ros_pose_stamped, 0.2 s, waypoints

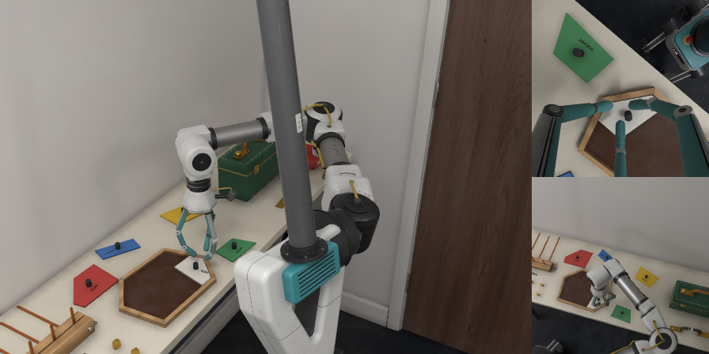R 476 -113 854, 1 0 -100, -38 92 0, 28, tips 0 -20 199, 18 11 199, -18 11 199. Base. Camera -560 722 1861, 60 -62 -51, -72 -69 0
pose: {position: {x: 0.4765, y: -0.1133, z: 0.8536}, orientation: {x: -0.194, y: 0.981, z: 0.000, w: 0.003}}
gripper: {position: 0.0284}
thumb: {thumb_x: 0.0000, thumb_y: -0.0198, thumb_z: 0.1990}
index: {index_x: 0.0179, index_y: 0.0108, index_z: 0.1992}
middle: {middle_x: -0.0183, middle_y: 0.0106, middle_z: 0.1994}
base: {forward: 0.0000, left: 0.0000, turn_left: 0.000}

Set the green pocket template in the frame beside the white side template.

pose: {position: {x: 0.4766, y: -0.1712, z: 0.8594}, orientation: {x: -0.349, y: 0.937, z: 0.000, w: -0.001}}
gripper: {position: 0.0283}
thumb: {thumb_x: 0.0000, thumb_y: -0.0199, thumb_z: 0.1989}
index: {index_x: 0.0186, index_y: 0.0110, index_z: 0.1991}
middle: {middle_x: -0.0180, middle_y: 0.0104, middle_z: 0.1993}
base: {forward: 0.0000, left: -0.0001, turn_left: 0.000}
